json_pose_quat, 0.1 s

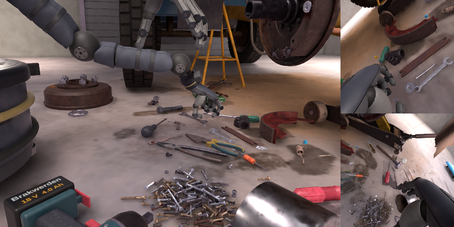R 580 92 314, 0 0 -100, 100 0 0, 96, tips 15 -12 123, 21 106 124, 4 106 125, -13 107 122, -28 104 102. L 648 487 39, 0 0 -100, -86 -51 1, 22, tips 17 -21 106, 17 -73 108, 6 -44 74, -10 -40 66, -22 -39 59. Camera 674 -421 327, -17 94 -29, 98 18 1
{"right": {"position": [0.580, 0.092, 0.314], "rotation": [0.000, 0.707, 0.707, 0.000], "gripper": 0.096, "thumb": [0.015, -0.012, 0.123], "index": [0.021, 0.106, 0.124], "middle": [0.004, 0.106, 0.125], "ring": [-0.013, 0.107, 0.122], "little": [-0.028, 0.104, 0.102]}, "left": {"position": [0.648, 0.487, 0.039], "rotation": [0.003, 0.868, -0.496, -0.001], "gripper": 0.022, "thumb": [0.017, -0.021, 0.106], "index": [0.017, -0.073, 0.108], "middle": [0.006, -0.044, 0.074], "ring": [-0.010, -0.040, 0.066], "little": [-0.022, -0.039, 0.059]}}

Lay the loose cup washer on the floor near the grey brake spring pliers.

{"left": {"position": [0.654, 0.487, 0.036], "rotation": [-0.002, 0.871, -0.492, 0.000], "thumb": [0.016, -0.021, 0.106], "index": [0.016, -0.073, 0.108], "little": [-0.021, -0.039, 0.059]}}
